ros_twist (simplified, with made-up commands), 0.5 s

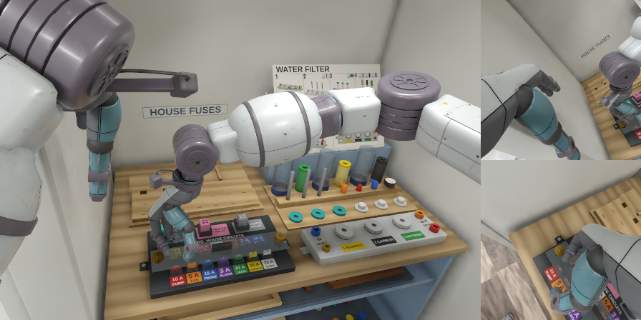R 634 234 86, -51 -5 -86, 79 37 -49, 38, tips 22 17 145, 22 96 146, 9 54 93. L 573 359 410, 25 9 -96, -97 9 -24, 119, tips 22 14 152, 30 -130 154, 6 -130 154. Base. Camera 132 363 650, 75 -41 -52, -44 -90 7

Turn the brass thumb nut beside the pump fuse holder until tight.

right_twist: {linear: {x: 0.015, y: -0.002, z: 0.006}, angular: {x: 0.00, y: 0.00, z: 0.00}}
right_gripper: {position: 0.034}
right_thumb: {thumb_x: 0.004, thumb_y: 0.010, thumb_z: -0.018}
right_index: {index_x: 0.004, index_y: -0.003, index_z: -0.017}
right_middle: {middle_x: 0.000, middle_y: 0.000, middle_z: 0.000}
left_twist: {linear: {x: 0.000, y: 0.000, z: 0.000}, angular: {x: 0.00, y: 0.00, z: 0.00}}
left_gripper: {position: 0.119}
left_thumb: {thumb_x: 0.000, thumb_y: 0.000, thumb_z: 0.000}
left_index: {index_x: 0.000, index_y: 0.000, index_z: 0.000}
left_middle: {middle_x: 0.000, middle_y: 0.000, middle_z: 0.000}
cmd_vel: {linear: {x: 0.000, y: 0.000}, angular: {z: 0.000}}
